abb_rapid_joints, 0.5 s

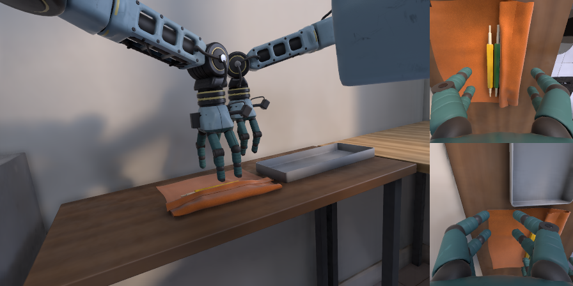R joints 90 21 -103 78 -87 77 66, 523 -74 71, 0 0 -100, -99 16 0, 37, tips 19 -27 131, 19 26 131, -19 27 131, -19 -27 131. L joints 97 28 -111 104 -89 71 -114, 429 68 68, 0 0 -100, -99 16 0, 96, tips 19 56 131, 19 -56 131, -19 -56 132, -19 56 131. Torso joints 639. Base. Camera -17 326 216, 85 -49 -18, -51 -85 -11
T_ROB_R: MoveAbsJ [90.1,20.8,-103.4,78.4,-87.3,76.8,66.2], vmax, fine, tool0;
T_ROB_R: g_MoveTo 36.9;
T_ROB_R: Set_thumb [18.5,-26.8,131.2];
T_ROB_R: Set_index [18.6,26.3,131.1];
T_ROB_R: Set_middle [-18.6,26.9,131.2];
T_ROB_R: Set_ring [-18.6,-26.8,131.1];
T_ROB_L: MoveAbsJ [96.7,27.5,-111.0,104.2,-88.8,71.1,-113.6], vmax, fine, tool0;
T_ROB_L: g_MoveTo 95.8;
T_ROB_L: Set_thumb [18.5,55.8,131.3];
T_ROB_L: Set_index [18.6,-56.2,131.3];
T_ROB_L: Set_middle [-18.6,-56.1,131.6];
T_ROB_L: Set_ring [-18.6,56.0,131.3];
Set_torso [639.0];
Set_base [0.0,0.0,0.0];

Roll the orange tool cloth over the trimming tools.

T_ROB_R: g_MoveTo 37.1;
T_ROB_R: Set_thumb [18.5,-27.6,131.3];
T_ROB_R: Set_index [18.6,26.6,131.1];
T_ROB_R: Set_middle [-18.6,26.9,131.1];
T_ROB_R: Set_ring [-18.6,-26.9,131.0];
T_ROB_L: MoveAbsJ [96.4,27.7,-111.5,105.2,-89.8,70.4,-112.5], vmax, fine, tool0;
T_ROB_L: g_MoveTo 53.9;
T_ROB_L: Set_thumb [18.5,32.5,131.3];
T_ROB_L: Set_index [18.6,-35.1,131.3];
T_ROB_L: Set_middle [-18.6,-35.8,131.5];
T_ROB_L: Set_ring [-18.6,34.8,131.3];
Set_base [-0.1,-0.2,0.0];
